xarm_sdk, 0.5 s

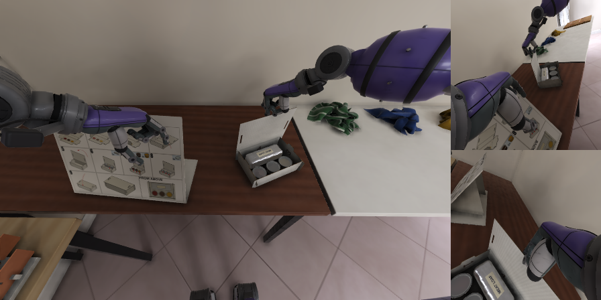R 566 -193 1005, -3 9 -100, 72 69 5, 0, tips 21 44 80, 17 47 124, 6 43 75, -10 40 67. L 401 147 1056, -5 -20 -98, -70 71 -10, 38, tips 15 -10 124, 15 -83 125, 6 -43 74, -10 -40 66. Base. Head -5 50. Camera 155 -7 1331, 64 -6 -77, -9 -100 0
right.set_servo_cartesian([566.3, -192.8, 1005.3, 177.4, -4.9, 134.3])
right.set_gripper_position(0)
right.move_thumb(20.9, 44.1, 80.2)
right.move_index(17.3, 47.2, 124.3)
right.move_middle(5.9, 43.4, 74.8)
right.move_ring(-9.8, 39.9, 66.7)
left.set_servo_cartesian([400.9, 147.0, 1056.0, -173.9, -10.2, -136.7])
left.set_gripper_position(338)
left.move_thumb(14.7, -10.2, 124.4)
left.move_index(15.0, -83.5, 125.4)
left.move_middle(6.3, -43.2, 73.9)
left.move_ring(-10.0, -40.1, 65.9)
base.move(0.0, 0.0, 0.0)
head.move(-5.0, 50.0)

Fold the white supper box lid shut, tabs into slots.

right.set_servo_cartesian([525.9, -206.6, 994.5, 173.7, -5.1, 136.4])
right.move_thumb(20.8, 43.8, 80.8)
right.move_index(16.9, 47.9, 124.8)
right.move_middle(5.9, 43.1, 74.9)
right.move_ring(-9.9, 39.6, 67.1)
left.set_servo_cartesian([400.6, 146.7, 1056.3, -173.9, -10.1, -136.7])
left.move_thumb(14.6, -10.2, 124.4)
left.move_index(15.1, -83.9, 125.4)
left.move_middle(6.3, -43.2, 74.0)
left.move_ring(-10.0, -40.2, 65.3)
